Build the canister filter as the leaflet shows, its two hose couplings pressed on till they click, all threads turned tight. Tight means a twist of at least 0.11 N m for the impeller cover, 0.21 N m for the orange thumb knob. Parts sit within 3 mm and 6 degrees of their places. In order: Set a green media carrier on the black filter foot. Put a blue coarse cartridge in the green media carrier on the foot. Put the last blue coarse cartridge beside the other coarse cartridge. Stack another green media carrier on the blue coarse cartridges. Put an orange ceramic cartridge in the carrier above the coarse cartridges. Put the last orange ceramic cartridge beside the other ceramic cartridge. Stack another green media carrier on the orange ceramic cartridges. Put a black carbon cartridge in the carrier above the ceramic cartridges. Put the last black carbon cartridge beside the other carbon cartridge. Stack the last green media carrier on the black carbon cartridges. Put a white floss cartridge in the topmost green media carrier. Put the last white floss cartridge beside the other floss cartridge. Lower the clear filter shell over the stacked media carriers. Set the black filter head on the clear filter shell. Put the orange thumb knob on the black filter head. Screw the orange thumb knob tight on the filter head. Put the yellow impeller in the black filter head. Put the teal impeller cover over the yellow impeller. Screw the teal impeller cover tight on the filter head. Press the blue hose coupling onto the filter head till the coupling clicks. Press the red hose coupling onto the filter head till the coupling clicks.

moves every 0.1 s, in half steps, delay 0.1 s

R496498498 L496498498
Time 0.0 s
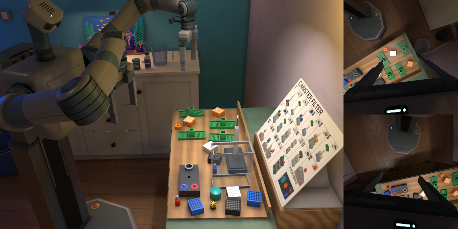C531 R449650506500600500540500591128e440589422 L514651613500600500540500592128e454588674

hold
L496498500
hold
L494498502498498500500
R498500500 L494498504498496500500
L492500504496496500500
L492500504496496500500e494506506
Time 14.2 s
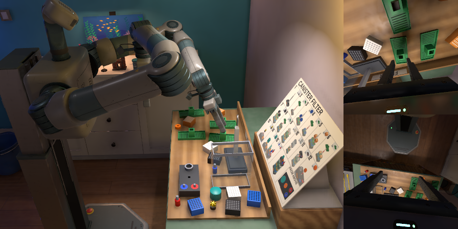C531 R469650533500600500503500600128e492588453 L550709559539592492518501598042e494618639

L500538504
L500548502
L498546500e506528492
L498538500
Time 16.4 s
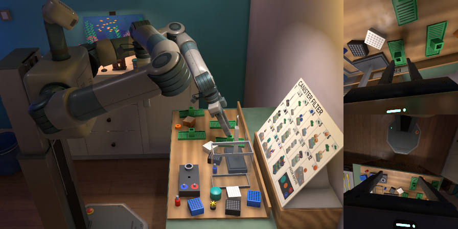C531 R469650533500600500503500600128e492588453 L555709553540592493517500599042e497618632

hold
hold
hold
hold
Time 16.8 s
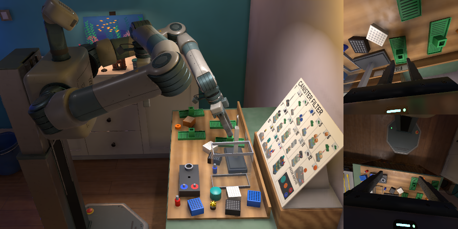C531 R469650533500600500503500600128e492588453 L556709551540591493516500599042e498618629

hold
L500510500
L500524500
L498540500
L498550498
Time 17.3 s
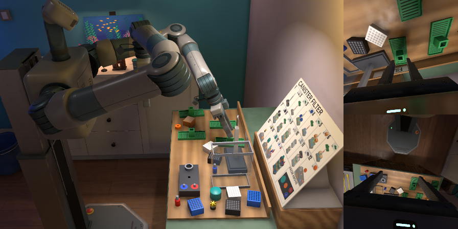C531 R469650533500600500503500600128e492588453 L557711551540591493517500599042e499619629

L498548500
L498536500
L498520500
hold
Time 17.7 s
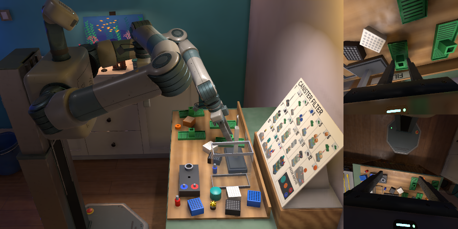C531 R469650533500600500503500600128e492588453 L557719551540591493517500599042e499625628

hold
L498500498500500500484
hold
hold
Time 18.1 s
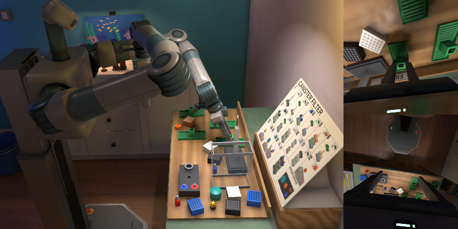C531 R469650533500600500503500600128e492588453 L557720551540591493517500599027e499626628

L498498500
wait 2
L498484500e500490500
L498468500e500476498
L498442498
L496426498
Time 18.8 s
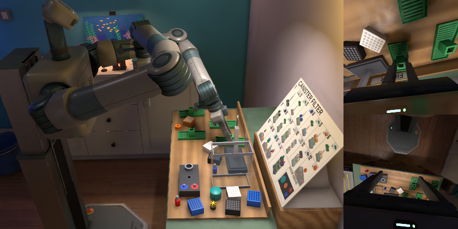C531 R469650533500600500503500600128e492588453 L557718551540591493517500599028e499624628

L490418501500506500500
L480422501500514500500
L466432504500526500500e482458535
L454440506500534500500e476462545
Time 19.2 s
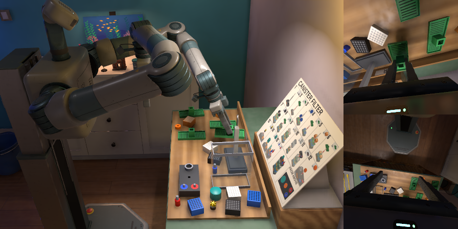C531 R469650533500600500503500600128e492588453 L555705551540591492520500598028e498616631

L444444505500540500500e473466551
L442446505500544500500e471470552
L446446501500544500500
L452444496500546500500
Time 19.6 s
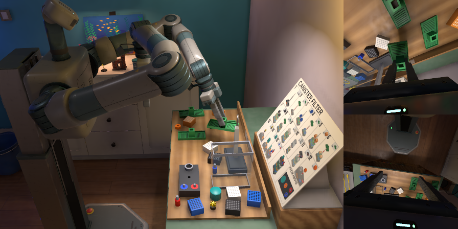C531 R469650533500600500503500600128e492588453 L547695552537591483541500591028e493610639

L459444490500546500500
L469442484500546500500
L477442477500546500500
L485440473500546500500
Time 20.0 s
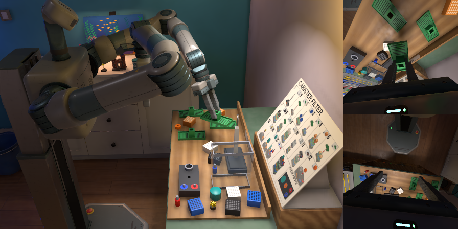C531 R469650533500600500503500600128e492588453 L540686551531591474565500576028e489605646

L490438470500546500500e500480492
L496438466500544500500
L500438462500544500500
L506436458500546500500
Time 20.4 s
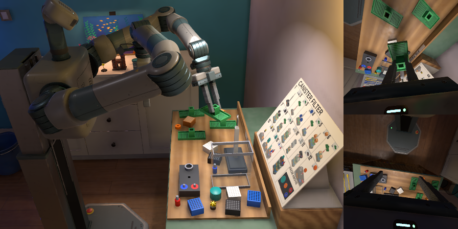C531 R469650533500600500503500600128e492588453 L538676546523591466583500556028e488602645

L510436457500546500500
L510436455500546500500
L510436457500546500500
L510438457500544500500
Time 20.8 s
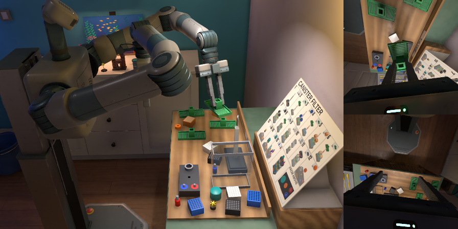C531 R469650533500600500503500600128e492588453 L540665539512591461595500531028e491601640

L510446461500540500500e521496447
L508460468500534498500e518496453
L505478476500526498500
L501496484500518498500
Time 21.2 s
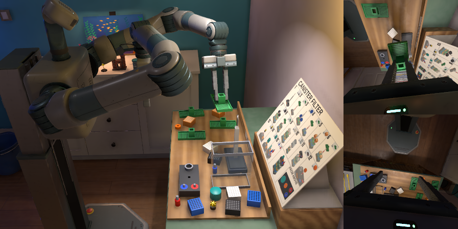C531 R469650533500600500503500600128e492588453 L542656533503591460600501509028e494599631

L499508490
L500512496
hold
hold
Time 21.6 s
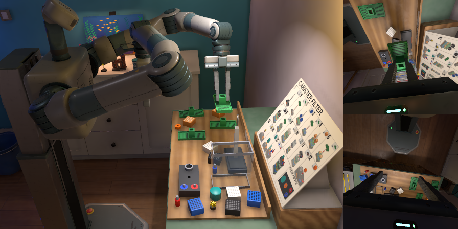C531 R469650533500600500503500600128e492588453 L543656530499591459600500498028e496601628

hold
hold
L505500490
L515500481
L528502466
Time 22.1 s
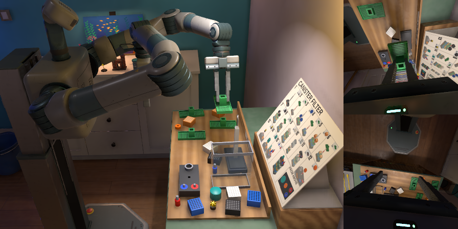C531 R469650533500600500503500600128e492588453 L543657530500591459600500498028e496601628

L540504456
L547504447
L549506447500502500500
L540512456e518512429
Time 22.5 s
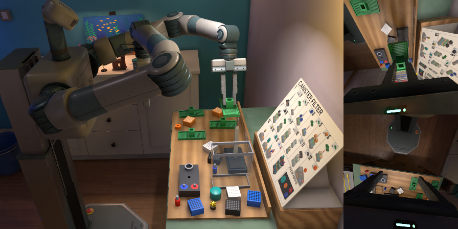C531 R469650533500600500503500600128e492588453 L548657525499591459600500498028e499603619

L528522468
L513540483
L504556494
L500562500
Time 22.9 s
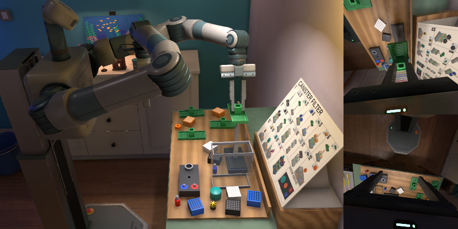C531 R469650533500600500503500600128e492588453 L556662517498591460600501497028e502605610

L498560500
L498550500
L496540500e506524496
L498536500e504520496
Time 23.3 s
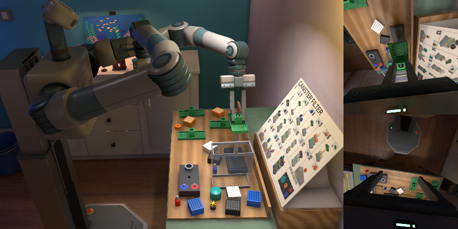C531 R469650533500600500503500600128e492588453 L556672517499591459600500497028e503612610

L498538500e504522496
L498550500e504530496
L498562498e504538496
L498572500e506544494
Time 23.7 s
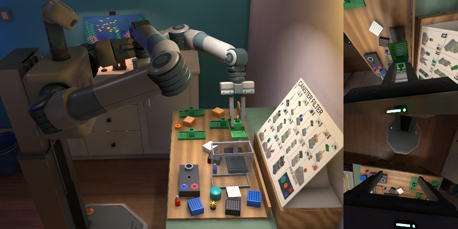C531 R469650533500600500503500600128e492588453 L556680517499591459600500497028e503615611

L496578500
L496582500
L498582498
L498580498
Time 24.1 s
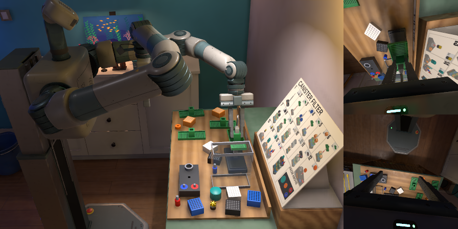C531 R469650533500600500503500600128e492588453 L556691517499591459600500497028e504623611

L498578498e503546484
L496568498
L496556500
L496540500
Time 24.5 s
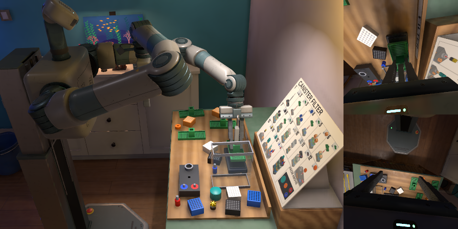C531 R469650533500600500503500600128e492588453 L556707517499591459600500497028e504630610

L498528500
L498514500
hold
hold
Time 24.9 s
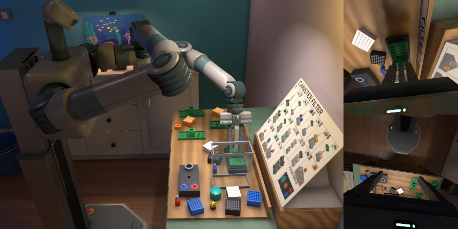C531 R469650533500600500503500600128e492588453 L556713517499591459600500497028e504634609

L498502498502500500510
hold
hold
L498498500
